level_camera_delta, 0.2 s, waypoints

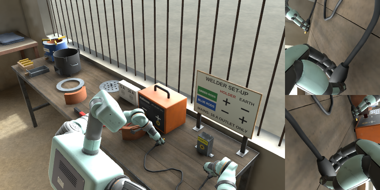R 304 973 858, 33 89 30, -67 0 74, 17, tips 13 26 104, 18 55 105, 3 56 105. L 61 975 1094, 32 90 31, -67 -1 74, 17, tips 13 -23 104, 17 -53 105, 4 -53 105. Base. Camera 1010, -2 52 86, 100 3 0

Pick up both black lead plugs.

R486475520500501501485t502517494i500488496m500495499 L496482514506501507485t502482494i500514495m500506498 B500500500
